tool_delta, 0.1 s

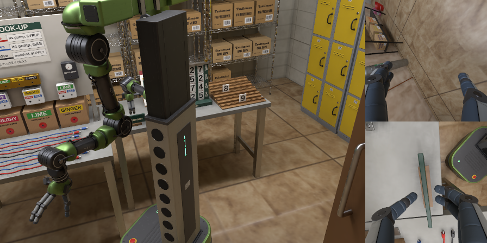R -392 905 1779, 1 100 0, 26 0 -96, 34, tips 0 -27 145, 12 25 147, -12 25 146. L -543 841 807, -31 81 -50, 42 59 69, 126, tips 0 75 145, 12 -74 147, -12 -74 147. Base. Camera 1760, -3 49 87, 100 6 0

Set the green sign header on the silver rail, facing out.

R497500507500499499501t500500500i500501500m500501500 L500500500500500500500 B500500500
